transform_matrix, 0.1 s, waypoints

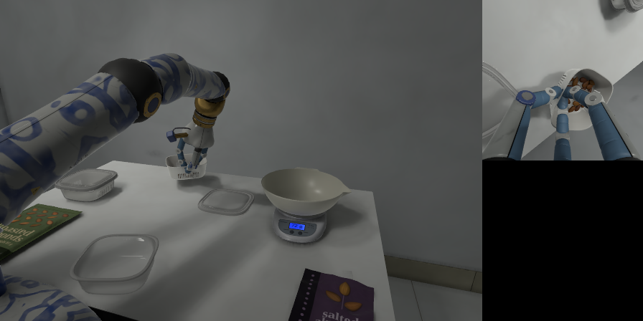R 39 651 72, -39 9 -91, -49 82 29, 0, tips 0 -10 145, 5 3 146, -5 3 145. Camera 441 -101 385, -29 90 -33, 95 31 0
matrix: -0.778 -0.489 -0.394 0.039 -0.563 0.821 0.093 0.651 0.278 0.294 -0.914 0.072; gripper: 0.000; thumb: 0.000 -0.010 0.145; index: 0.005 0.003 0.146; middle: -0.005 0.003 0.145

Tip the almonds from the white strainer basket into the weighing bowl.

matrix: -0.788 -0.483 -0.383 0.077 -0.552 0.829 0.090 0.635 0.274 0.282 -0.919 0.099; gripper: 0.006; thumb: 0.000 0.003 0.138; index: -0.013 -0.007 0.132; middle: 0.013 -0.007 0.132
